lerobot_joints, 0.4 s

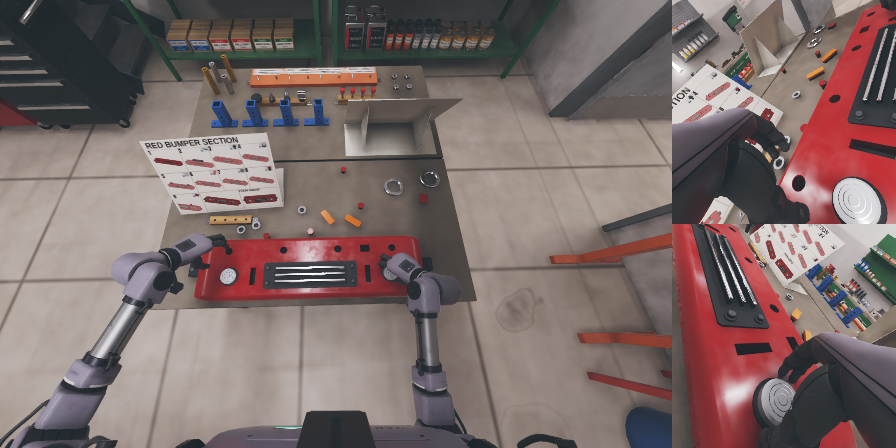R joints -19 -2 117 24 -68 -46, 348 -193 68, 4 0 -100, 75 66 3, 64, tips 15 7 124, 24 85 125, 5 86 125, -11 40 63, -27 38 57. L joints -20 49 114 59 -51 -22, 390 391 142, 2 -2 -100, -82 57 -3, 64, tips 15 -8 124, 24 -86 125, 5 -86 125, -11 -40 66, -27 -37 59. Torso joints 668. Base. Head 0 69. Camera 216 0 875, 36 0 -93, 0 -100 0
{"right_j1.pos": -18.8, "right_j2.pos": -1.8, "right_j3.pos": 116.7, "right_j4.pos": 24.0, "right_j5.pos": -68.4, "right_j6.pos": -46.1, "right_grip.pos": 66, "right_thumb_x.pos": 14.6, "right_thumb_y.pos": 6.7, "right_thumb_z.pos": 124.4, "right_index_x.pos": 24.0, "right_index_y.pos": 85.4, "right_index_z.pos": 125.3, "right_middle_x.pos": 5.0, "right_middle_y.pos": 85.6, "right_middle_z.pos": 125.4, "right_ring_x.pos": -11.4, "right_ring_y.pos": 40.2, "right_ring_z.pos": 63.3, "right_little_x.pos": -27.1, "right_little_y.pos": 37.5, "right_little_z.pos": 56.5, "left_j1.pos": -19.6, "left_j2.pos": 49.1, "left_j3.pos": 114.1, "left_j4.pos": 59.3, "left_j5.pos": -50.5, "left_j6.pos": -22.3, "left_grip.pos": 66, "left_thumb_x.pos": 15.2, "left_thumb_y.pos": -7.5, "left_thumb_z.pos": 124.3, "left_index_x.pos": 24.0, "left_index_y.pos": -85.9, "left_index_z.pos": 125.4, "left_middle_x.pos": 5.0, "left_middle_y.pos": -86.3, "left_middle_z.pos": 125.5, "left_ring_x.pos": -11.3, "left_ring_y.pos": -40.4, "left_ring_z.pos": 66.2, "left_little_x.pos": -27.0, "left_little_y.pos": -37.3, "left_little_z.pos": 59.0, "t1.pos": 667.6, "forward.pos": 0.0, "left.pos": 0.0, "turn_left.pos": 0.0, "pan.pos": -0.1, "tilt.pos": 68.8}

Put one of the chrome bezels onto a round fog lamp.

{"right_j1.pos": -18.7, "right_j2.pos": -2.1, "right_j3.pos": 121.4, "right_j4.pos": 23.1, "right_j5.pos": -72.8, "right_j6.pos": -44.2, "right_grip.pos": 66, "right_thumb_x.pos": 14.6, "right_thumb_y.pos": 7.2, "right_thumb_z.pos": 124.4, "right_index_x.pos": 24.4, "right_index_y.pos": 85.6, "right_index_z.pos": 125.3, "right_middle_x.pos": 5.0, "right_middle_y.pos": 85.8, "right_middle_z.pos": 125.4, "right_ring_x.pos": -11.4, "right_ring_y.pos": 40.6, "right_ring_z.pos": 65.6, "right_little_x.pos": -27.0, "right_little_y.pos": 37.2, "right_little_z.pos": 59.6, "left_j1.pos": -19.6, "left_j2.pos": 49.1, "left_j3.pos": 114.1, "left_j4.pos": 59.3, "left_j5.pos": -50.5, "left_j6.pos": -22.2, "left_grip.pos": 67, "left_thumb_x.pos": 15.4, "left_thumb_y.pos": -7.7, "left_thumb_z.pos": 124.3, "left_index_x.pos": 23.8, "left_index_y.pos": -85.8, "left_index_z.pos": 125.4, "left_middle_x.pos": 5.0, "left_middle_y.pos": -86.4, "left_middle_z.pos": 125.5, "left_ring_x.pos": -11.3, "left_ring_y.pos": -40.4, "left_ring_z.pos": 66.3, "left_little_x.pos": -27.3, "left_little_y.pos": -37.5, "left_little_z.pos": 58.7, "t1.pos": 667.6, "forward.pos": 0.0, "left.pos": 0.0, "turn_left.pos": 0.0, "pan.pos": -0.1, "tilt.pos": 68.8}
